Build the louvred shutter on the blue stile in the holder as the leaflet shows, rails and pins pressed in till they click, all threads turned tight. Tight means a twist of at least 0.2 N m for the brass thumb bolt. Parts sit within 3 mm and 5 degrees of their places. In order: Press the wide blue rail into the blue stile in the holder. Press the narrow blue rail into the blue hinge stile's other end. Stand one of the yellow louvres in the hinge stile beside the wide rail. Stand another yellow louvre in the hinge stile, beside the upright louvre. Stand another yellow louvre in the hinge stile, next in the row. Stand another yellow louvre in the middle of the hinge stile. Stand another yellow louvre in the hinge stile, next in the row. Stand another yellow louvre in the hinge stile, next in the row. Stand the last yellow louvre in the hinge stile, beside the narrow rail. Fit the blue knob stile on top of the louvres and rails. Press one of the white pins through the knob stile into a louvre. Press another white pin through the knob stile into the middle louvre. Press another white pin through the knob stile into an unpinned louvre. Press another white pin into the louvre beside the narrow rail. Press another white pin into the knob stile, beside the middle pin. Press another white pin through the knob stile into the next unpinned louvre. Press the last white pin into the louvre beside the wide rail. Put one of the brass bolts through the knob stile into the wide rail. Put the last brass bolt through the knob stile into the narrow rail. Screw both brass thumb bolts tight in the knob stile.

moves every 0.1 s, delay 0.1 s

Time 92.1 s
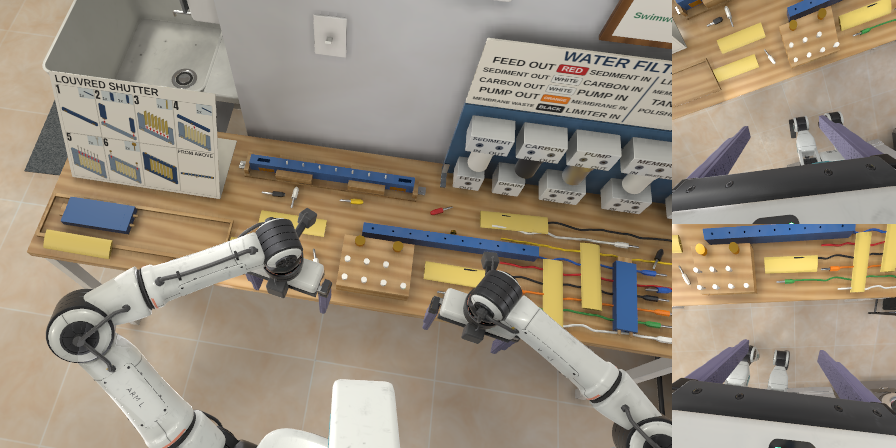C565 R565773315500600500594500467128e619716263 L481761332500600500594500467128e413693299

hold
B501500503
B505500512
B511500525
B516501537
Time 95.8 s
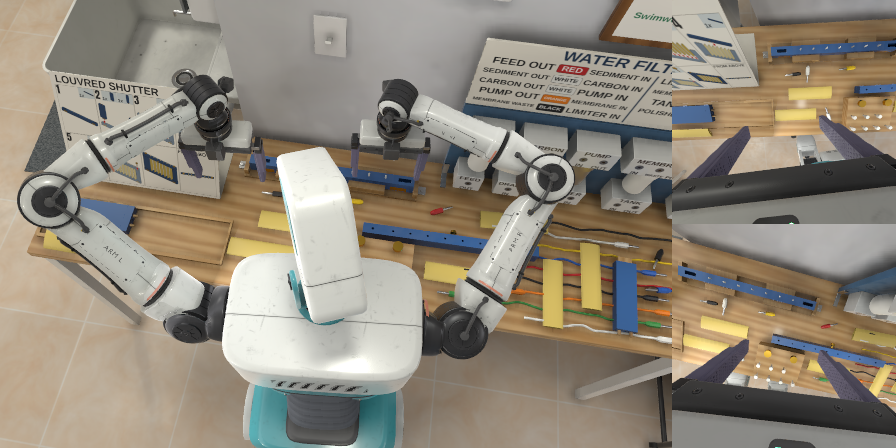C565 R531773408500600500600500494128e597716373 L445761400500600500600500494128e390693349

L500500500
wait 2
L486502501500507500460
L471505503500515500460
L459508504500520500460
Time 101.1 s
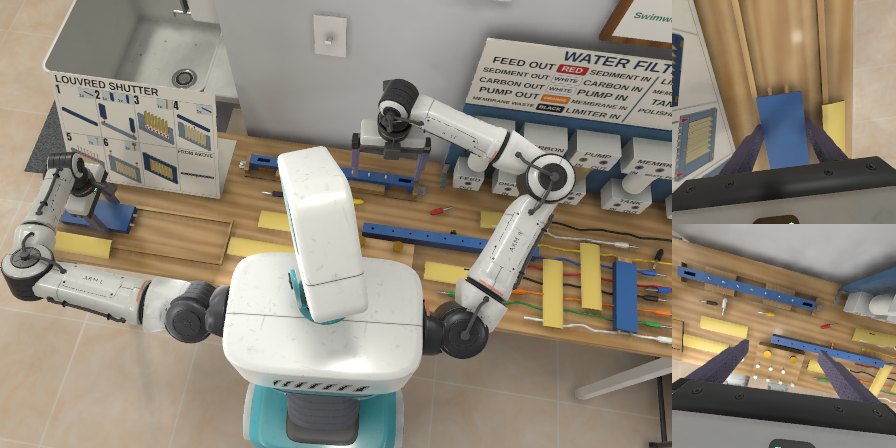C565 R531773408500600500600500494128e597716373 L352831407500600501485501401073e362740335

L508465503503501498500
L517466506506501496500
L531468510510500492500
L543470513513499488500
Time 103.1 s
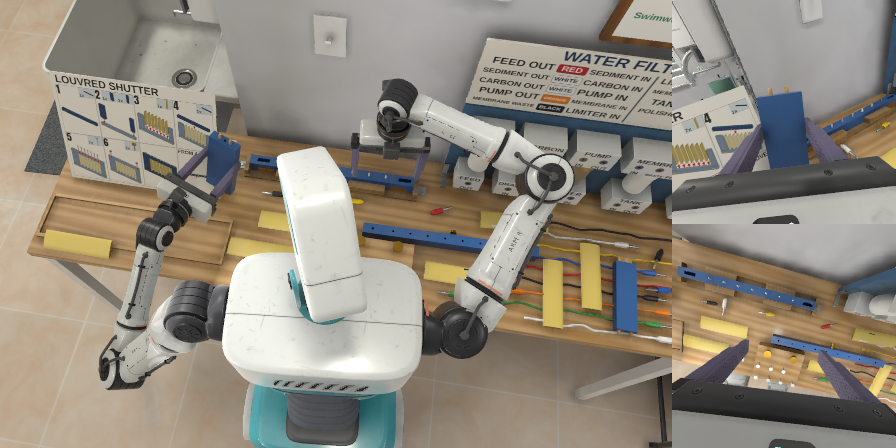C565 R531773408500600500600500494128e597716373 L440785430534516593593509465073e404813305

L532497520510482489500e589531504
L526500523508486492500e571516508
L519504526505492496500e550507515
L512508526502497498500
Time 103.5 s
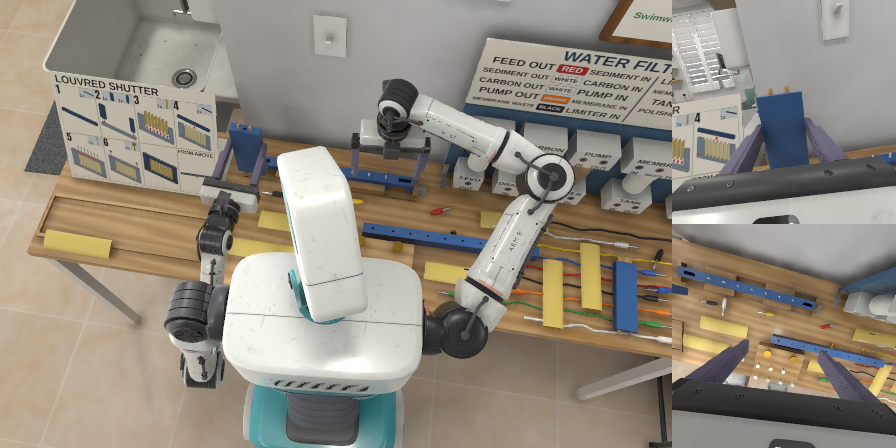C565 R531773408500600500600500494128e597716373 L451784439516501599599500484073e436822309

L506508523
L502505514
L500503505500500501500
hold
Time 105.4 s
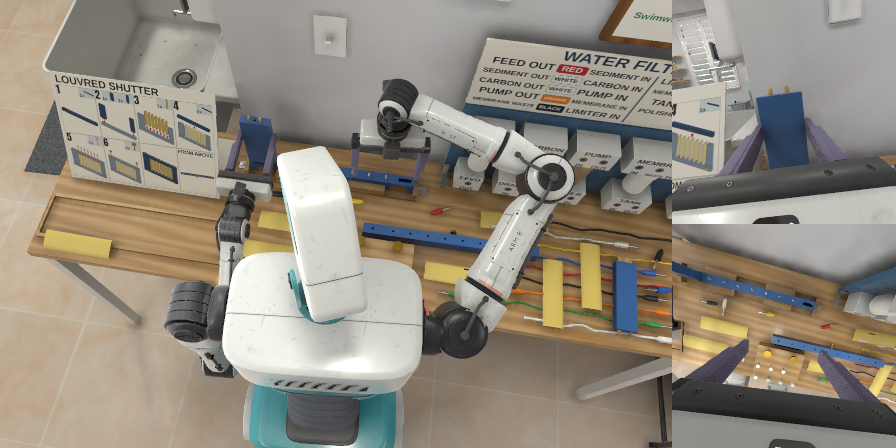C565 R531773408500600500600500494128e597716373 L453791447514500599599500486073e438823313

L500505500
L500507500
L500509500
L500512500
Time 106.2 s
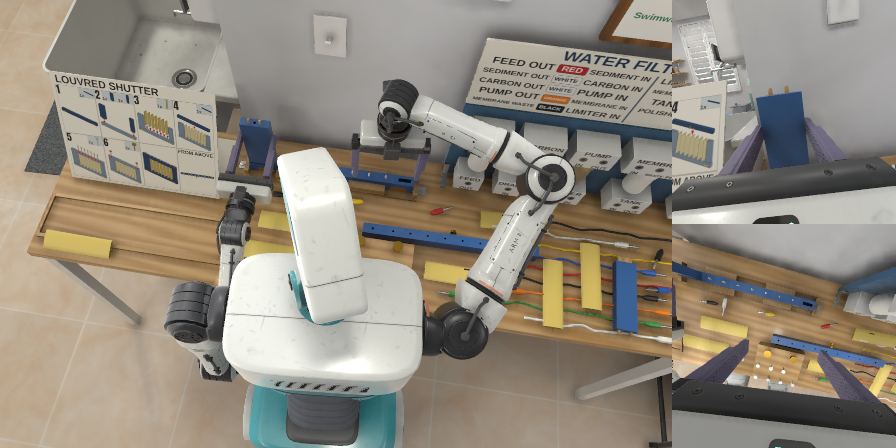C565 R531773408500600500600500494128e597716373 L453792447514496599599500486073e437823311

hold
L500519501
hold
hold
L500511501494500501523
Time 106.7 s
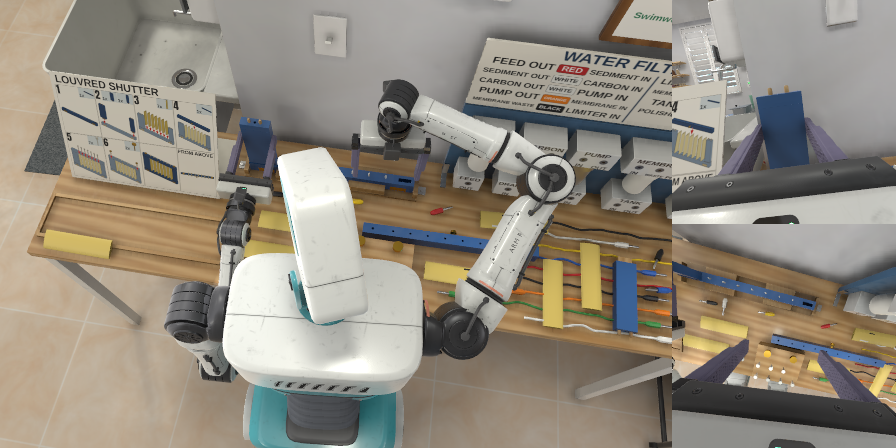C565 R531773408500600500600500494128e597716373 L453792447514495599599500486073e436823311

L500503501
L500502501
L500496500
hold
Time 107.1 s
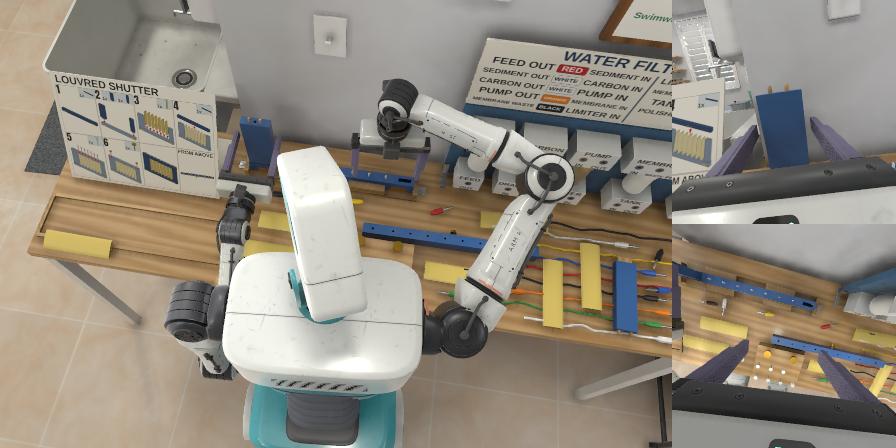C565 R531773408500600500600500494128e597716373 L453793447514500599599500486096e437823312

hold
hold
hold
R513501495502508500460 L498500488
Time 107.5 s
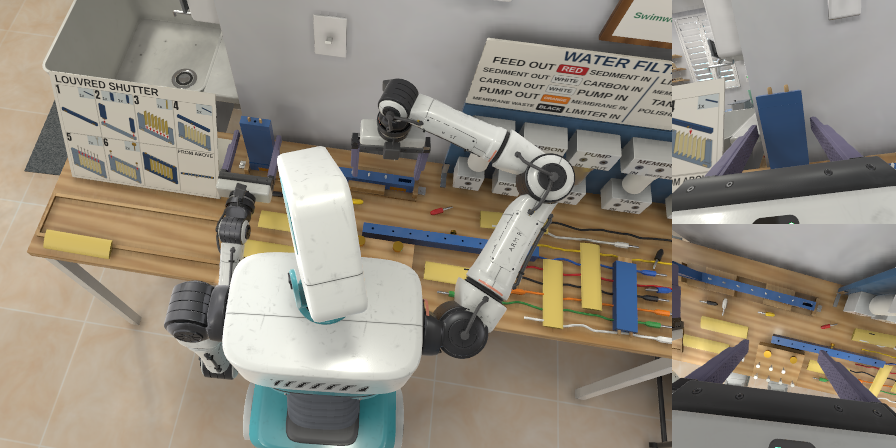C565 R531773408500600500600500494128e597716373 L453792447514500599599500486096e437823312

R528501490503517500460 L495499478
R539500485505524500460 L492495480498500499500
R545501484506528500500 L489492489496500498500
R548504483505530500460e538505461 L483488499494500496500
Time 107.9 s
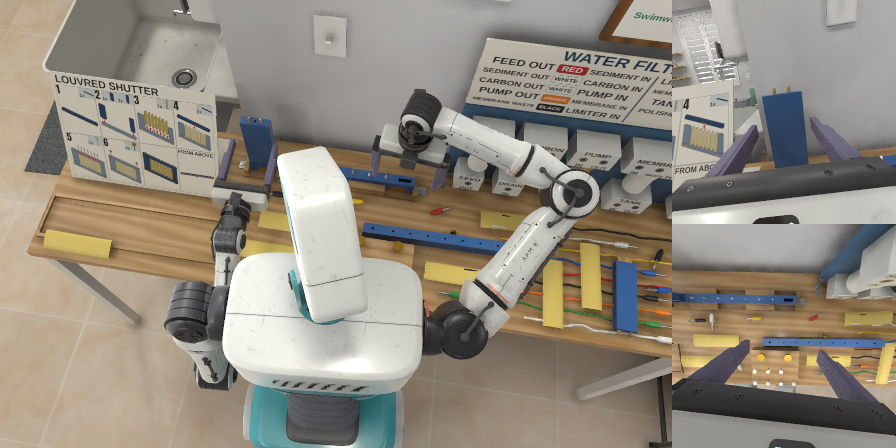C565 R549773402501600508590503457092e611717362 L449790440514504599599497486096e434822306

R549505482505530501469 L477483506491499495500
R549505482506530502500 L467480509488499493500
R549506482506530502500 L460480508485498492500
R549507482506530503500 L455484503483497491500
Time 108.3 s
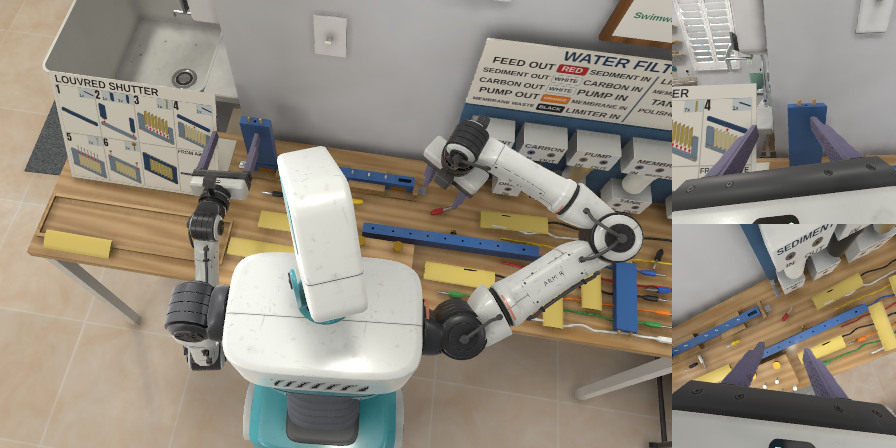C565 R568775395502599516566511425072e627724342 L436782443514518597598485489096e425822322

R549509483506530504500 L451490497482497491500
R549510482507529504500 L450498489482496491500
R548510482507529504500 L450504482482495492500e471486520
R548511482507529505500 L453510476484495493500
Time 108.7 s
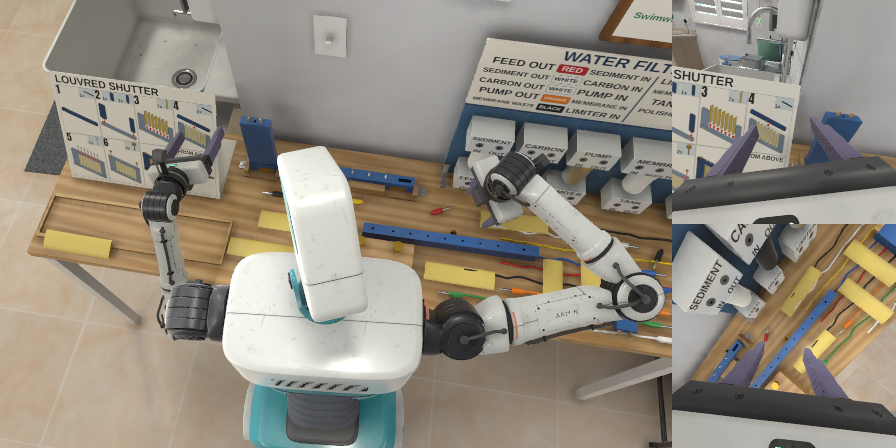C565 R589779388504597525526523406072e636738319 L415780438513541590595470500096e410816336

R548513483507529506500 L455515473485495493500
R547514483507528507500e495538449 L458520470486495494500
R547514483507528508500e490537452 L460523469487495495500
R547515483507528508500e485535455 L462525467487495496500e478493472
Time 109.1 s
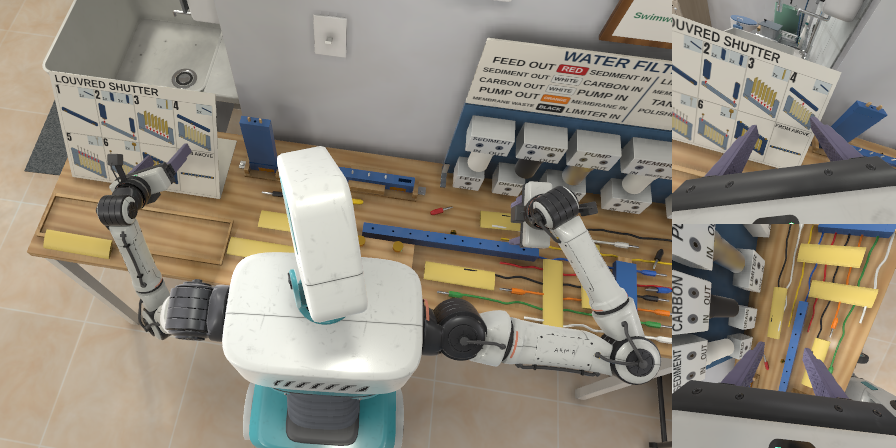C565 R610785381506594534482534408072e634755296 L397788425512557581591462513096e403813333

R547516483507527508500e482531459 L464526466488495496500e472489459
R546517483508526509500e480528463 L468524468490495497500e482492463
R546518483508526509500e478525467 L473522471492496497500e490495469
R546519483507526510500e479522473 L479518477493497498500e491493472
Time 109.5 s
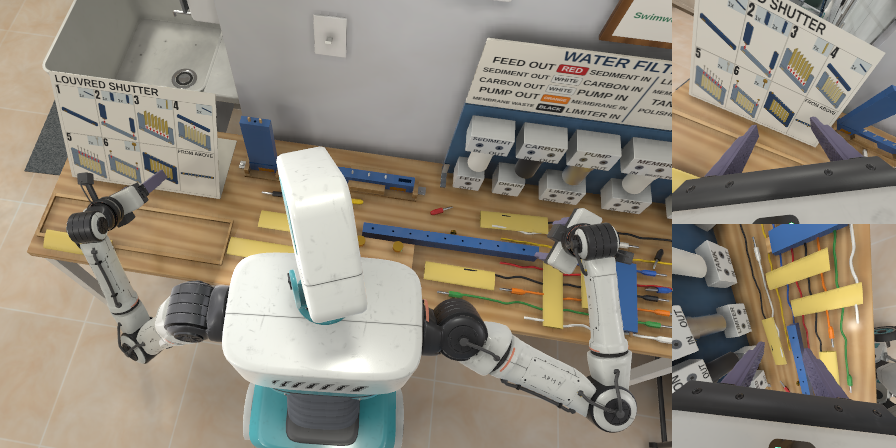C565 R631793374507591542442538428072e626767280 L383798411511568573588459525096e395810317

R546520483507526510500e480520478 L485514483495497499500e494495480
R546521484508525510500e481519482 L492508491
R545521484508525511500e483518487
R544522484508524512500e485516491 L500500500499500500500
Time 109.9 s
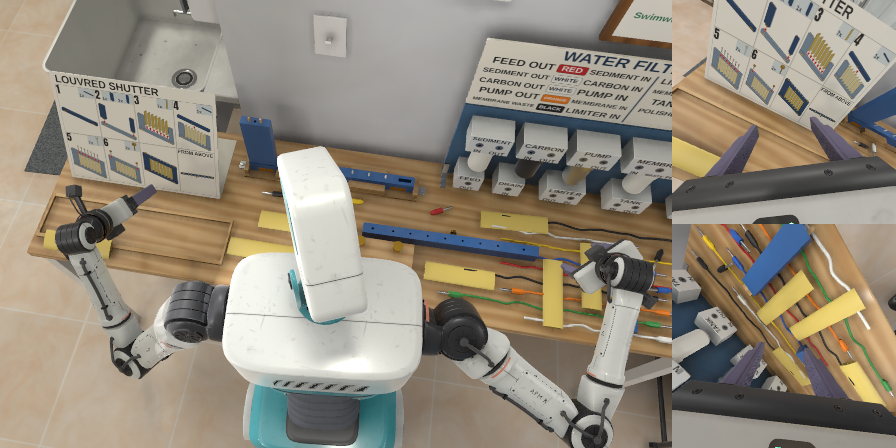C565 R653803366509587549412530464072e618776272 L379801406510571570587459529096e394809312

R544523484508524512500e488514495
R544523484509523512500e491514499
R543524484508523512500e494512502
R539522486508521512500e497510505
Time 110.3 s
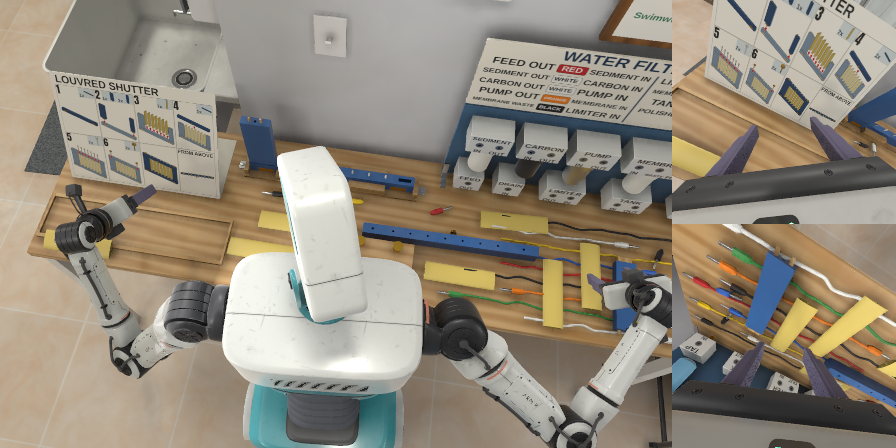C565 R672813359511582556401513500072e614782271 L379801406510571570587459529096e393808312

R535520488507518511500e499508506
R528517490505514508500e501506506
R521512493504511506500
R511505496
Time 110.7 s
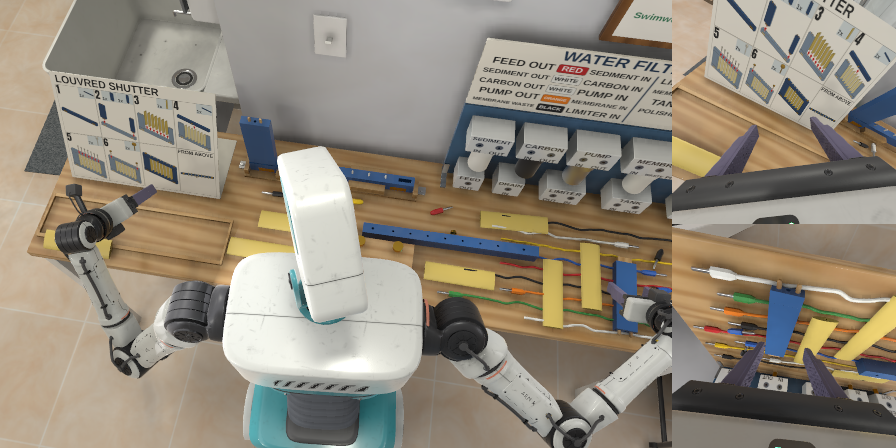C565 R682820355512579560402501518072e614784274 L379801406510571570587459529096e393808312

R503501499
hold
R500500500
hold
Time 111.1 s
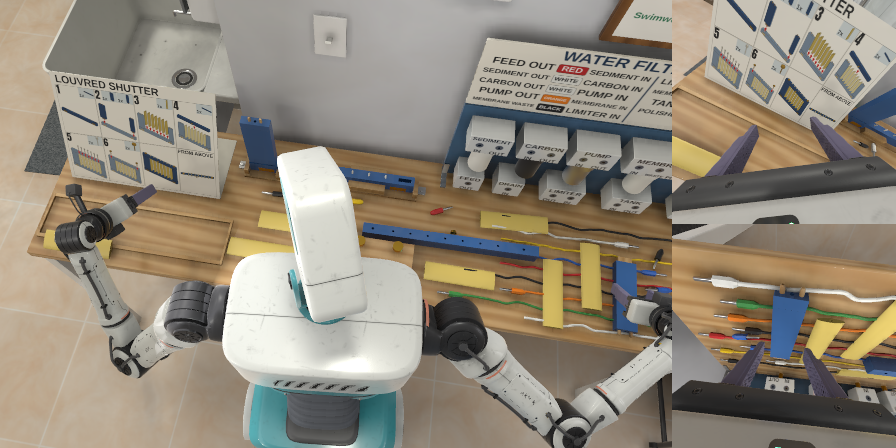C565 R683820355512579560402501519072e614784274 L379801406510571570587459529096e393808312

hold
R501511500
R502522499500501501500
R502523499e496508503 L500500500
R500518499500500500500
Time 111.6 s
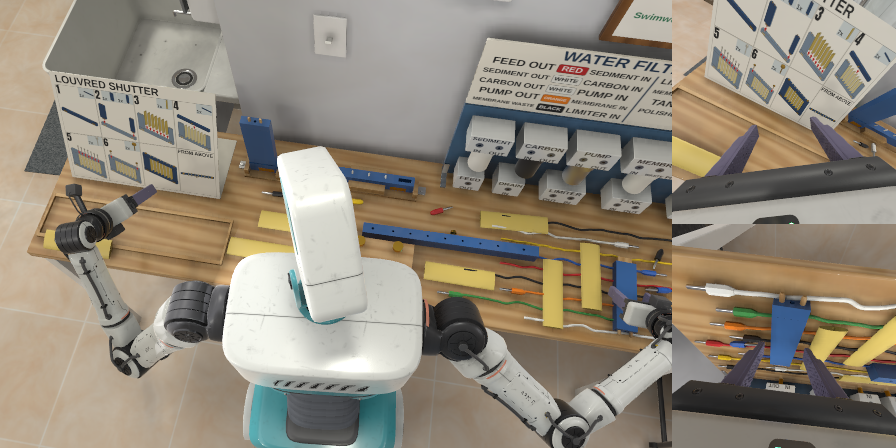C565 R684827355512579560402500520072e613786275 L379801406510571570587459529096e393808312

R500511500
hold
R500500500
hold
R500500500500500500467
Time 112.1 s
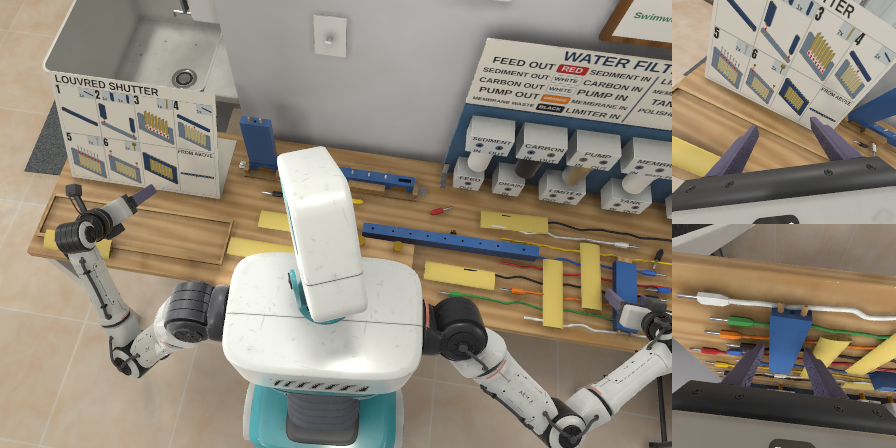C565 R684830355512579560402500520072e613787275 L379801406510571570587459529096e393808312

R500500500
hold
hold
hold
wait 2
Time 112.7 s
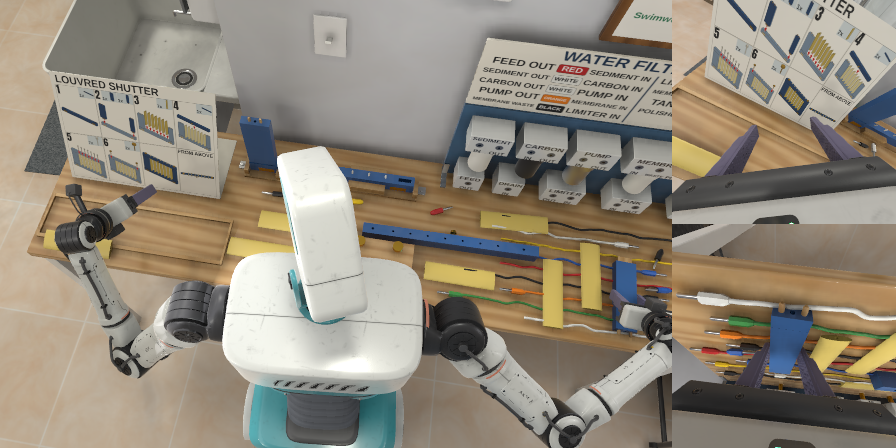C565 R684830355512579560402500520049e613787275 L379801406510571570587459529096e393808312

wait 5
R499486500
R498472501e504492498
R495468506499497498500e506491499
R490473511498493496500e506492500
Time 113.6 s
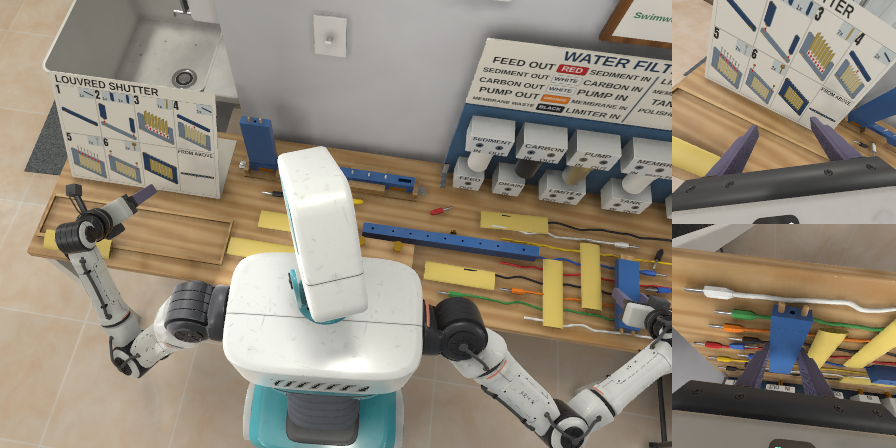C565 R683822355512579560402500520049e614784274 L379801406510571570587459529096e393808312

R480479519497488494500e506493501
R472482528496483492500e506493503
R466484533496480490500e508492506
R463484535496478489500e510490507
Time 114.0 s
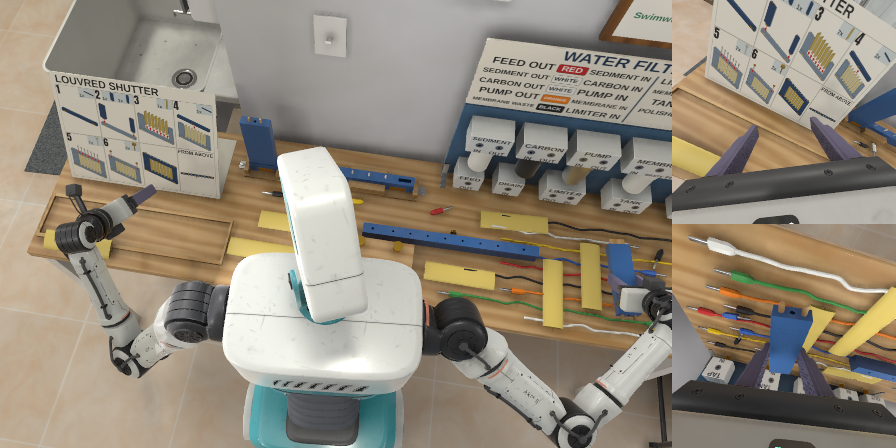C565 R671812367509581557401514495049e617781275 L379801406510571570587459529096e393808312

R461484536496476488500e512489509
R461483536497475488500e514488512
R460482535498475488500e515486515
R459482534498475488500e515486516
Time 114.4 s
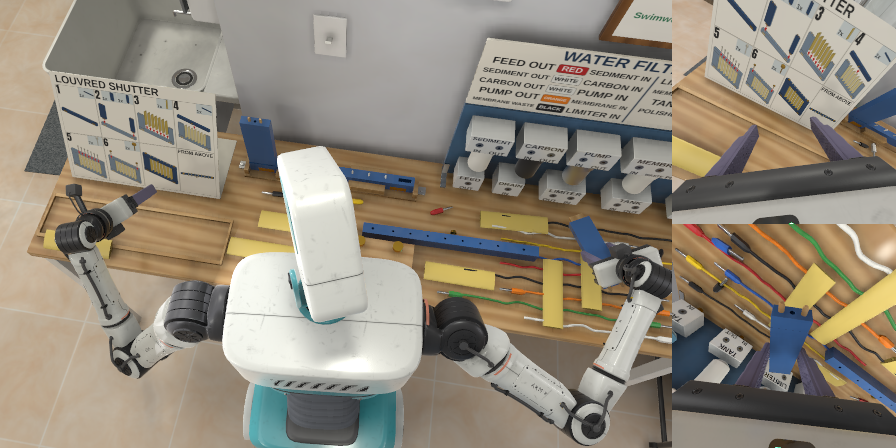C565 R656806380504583555411529464049e623775280 L379801406510571570587459529096e393808312

R459482533498475487500e515484518
R459482532499474486500e515482519
R458482531500473486500e514482519
R457483529501473486500e513480522
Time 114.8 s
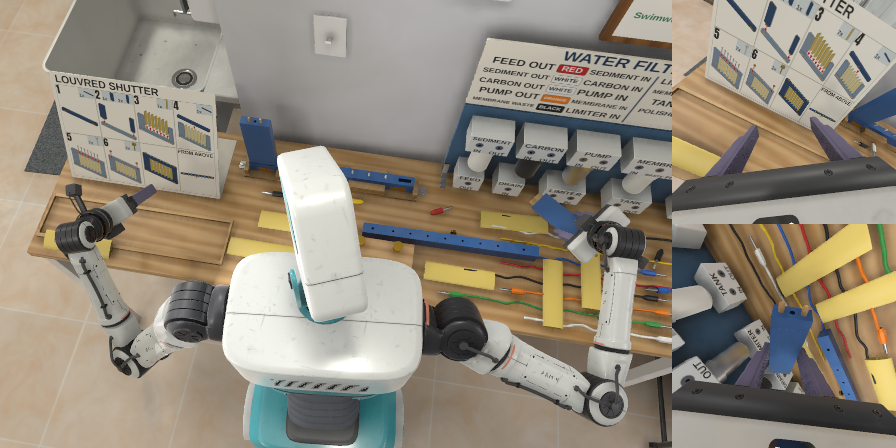C565 R638799394501584554439543433049e629767289 L379801406510571570587459529096e393808312

R456483529501473485500e513478523
R454483527502473484500e512475523
R453484526503473483500e510475525
R453485524503472482500e508476528
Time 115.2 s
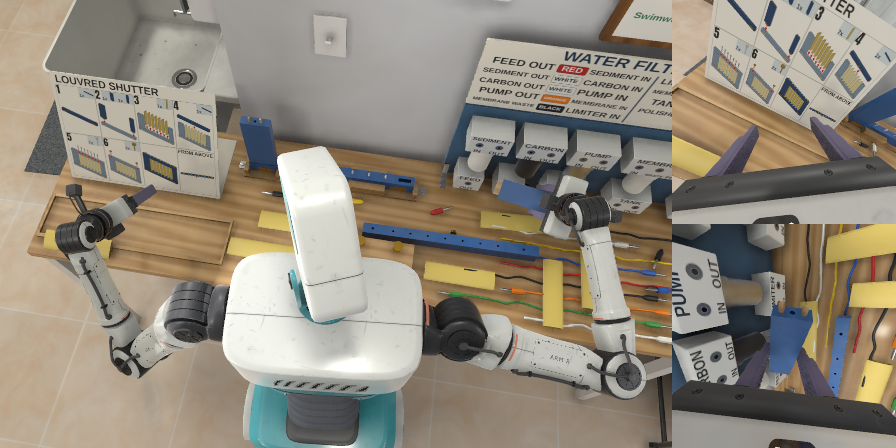C565 R618791406498583555483554418049e635757300 L379801406510571570587459529096e393808312

R453486522504472481500e506473529
R452488520505473480500
R451491517505474480500
R451493515505475479500
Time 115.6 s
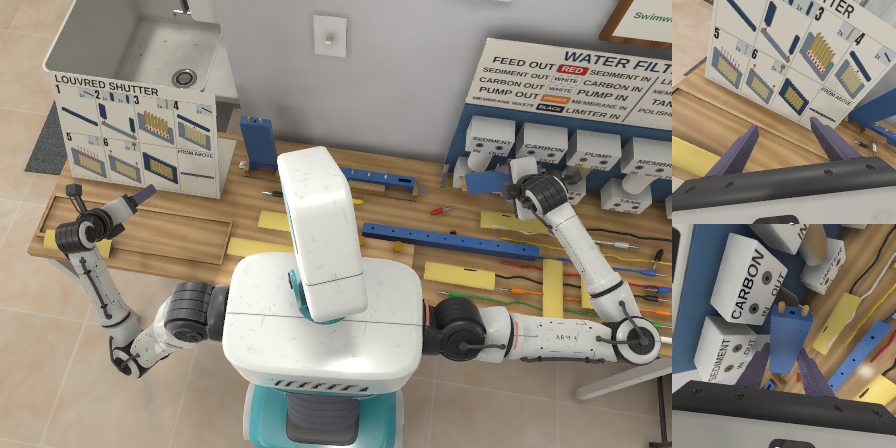C565 R597786415499580560533557425049e636744313 L379801406510571570587459529096e393808312

R451495513506476478500
R450497511506476477500e491466541
R450500508506477476500e484463547
R450503506506479475500e476463554
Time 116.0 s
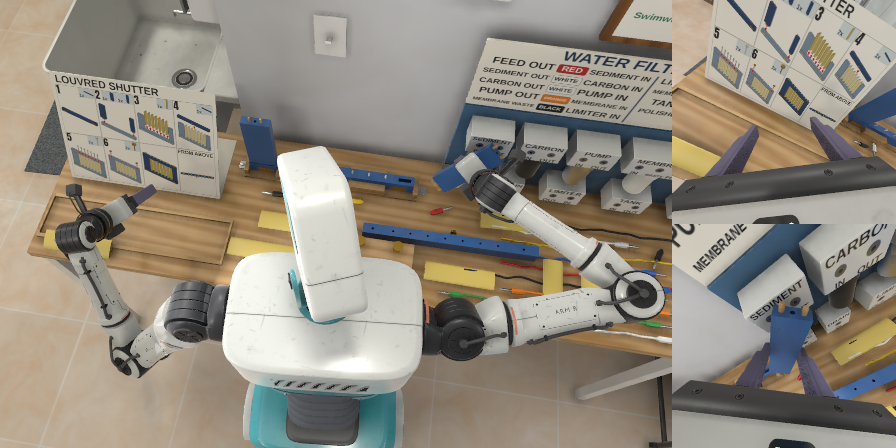C565 R575785420503574567575543449049e632728332 L379801406510571570587459529096e393808312

R451506504505481475500e466466560
R453508503505483476500e457470562
R460509503504486479500e455478555
R470510506503490484500e459488543
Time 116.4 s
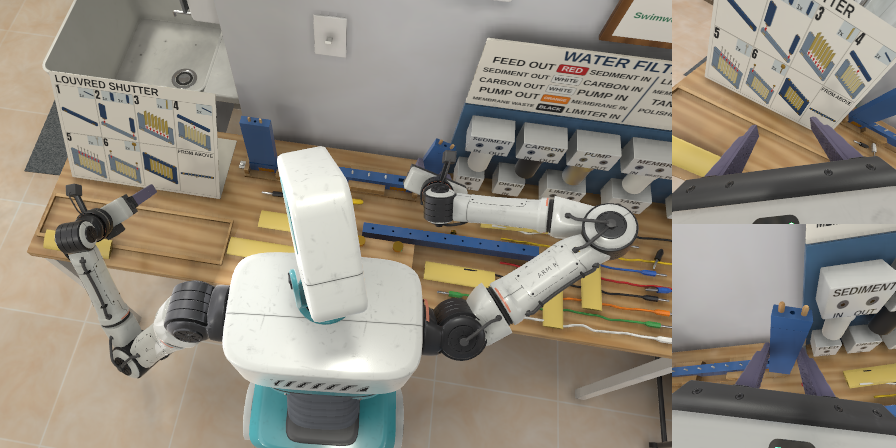C565 R555787421510566575596513475049e614715358 L379801406510571570587459529096e393808312

R483510514502493490500
R493510519501496494500 L500500500
R499508521
R502506519
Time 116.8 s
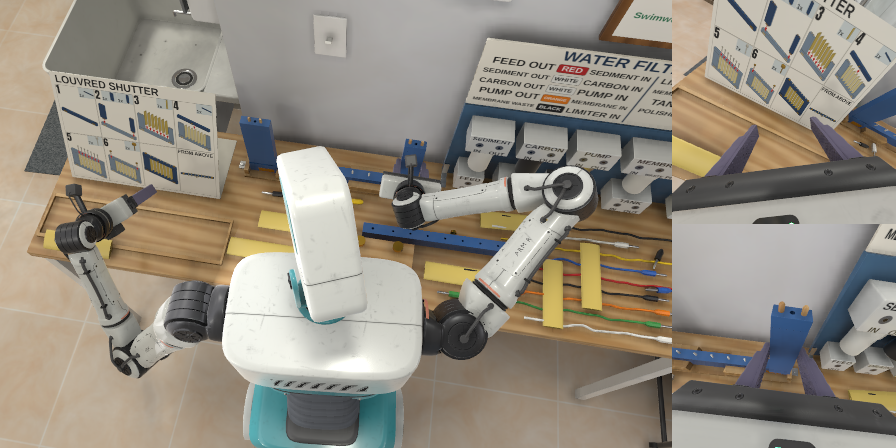C565 R548792428513562577599500484049e605716367 L379801406510571570587459529096e393808312

R503504512
hold
R500499500
hold
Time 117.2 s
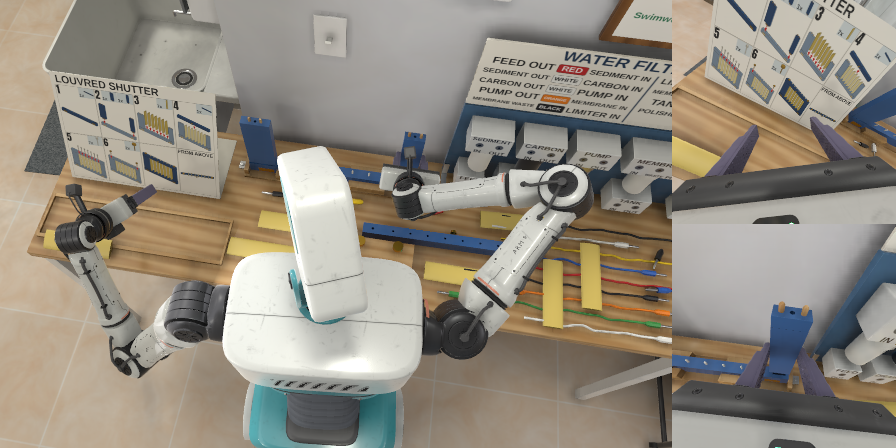C565 R549793432513562577599500484049e606717367 L379801406510571570587459529096e393808312

hold
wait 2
R500500499
R500501499
R500503499
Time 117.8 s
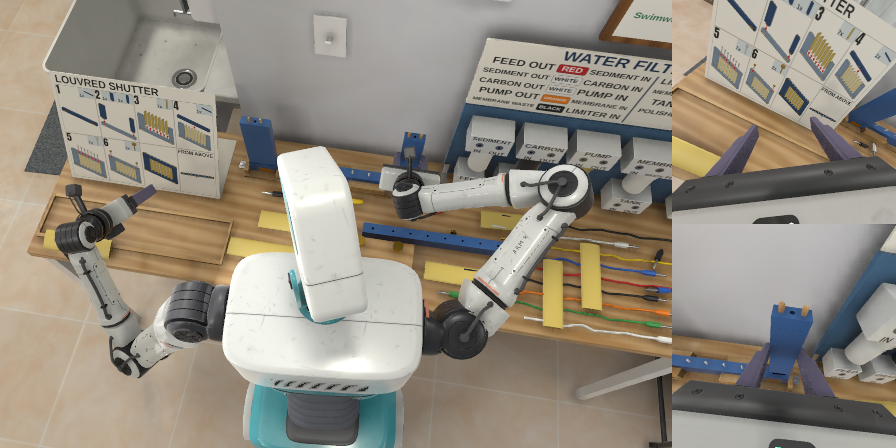C565 R549793432513562578599500484049e606717367 L379801406510571570587459529096e393808312

R500505499
R500505499
R500505500
R500505500
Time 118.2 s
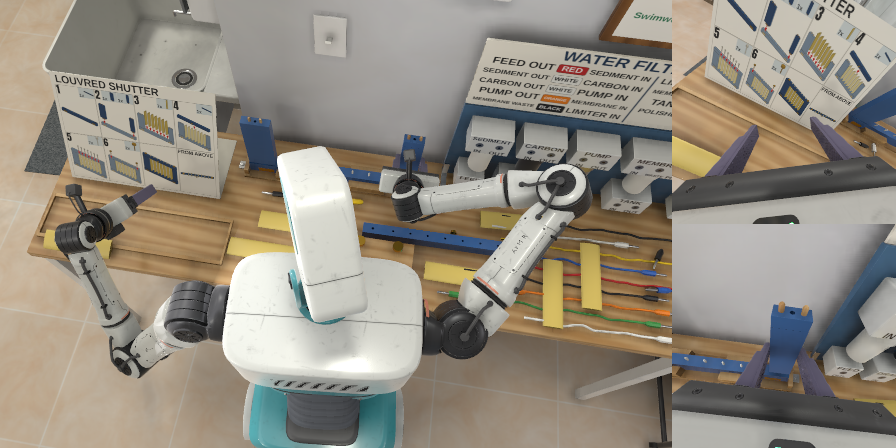C565 R549796432513562577599500484049e605718368 L379801406510571570587459529096e393808312

R500505500
R500505500
R500505500
R500505500
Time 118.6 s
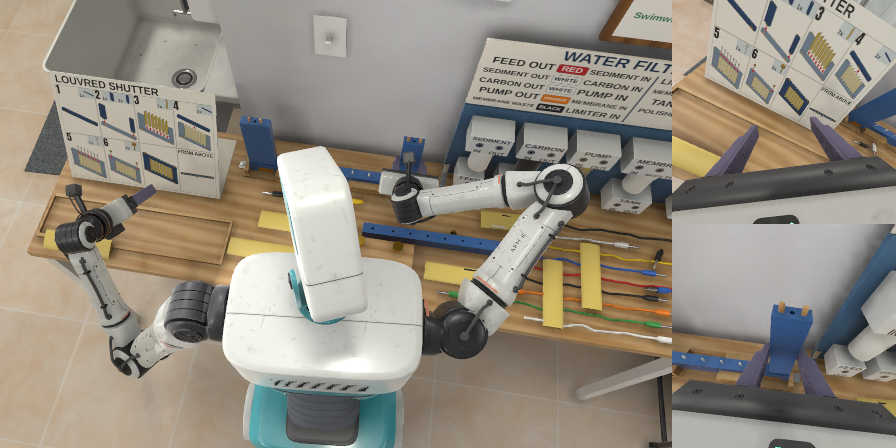C565 R549798432513562578599500484049e605720369 L379801406510571570587459529096e393808312

R500505500
R500505500
R500505500
R500508500
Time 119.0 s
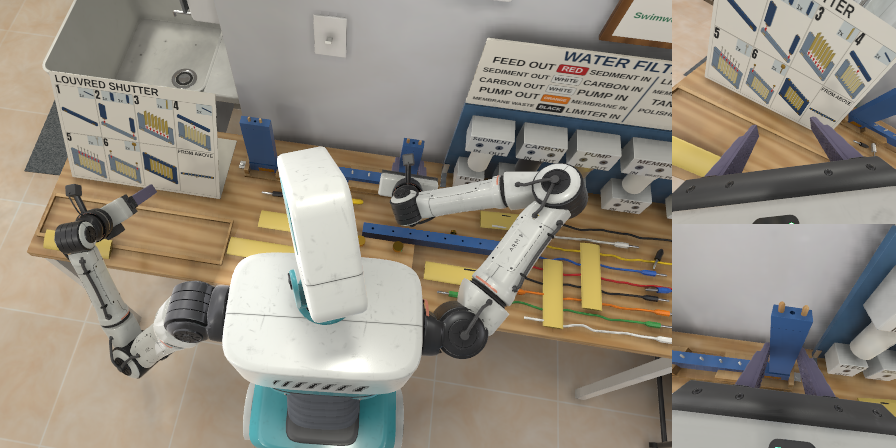C565 R549799432513561578599500484049e605721369 L379801406510571570587459529096e393808312

R500510500
R500512500
R500514500
R501517500
